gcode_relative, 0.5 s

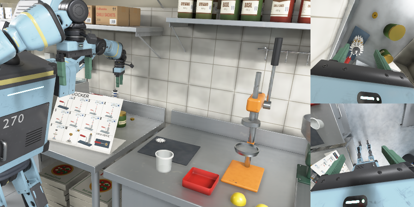R 429 -53 491, 0 0 -100, 0 -100 0, 110. L 20 843 242, -1 0 -100, 29 -96 0, 74. Base. Camera 1030 -730 684, -40 87 -29, 90 43 5

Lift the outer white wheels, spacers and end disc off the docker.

T2 G91 G1 X-32.7 Y3.5 Z-41.5 A0.0 B-0.3 C-2.7 S74.0
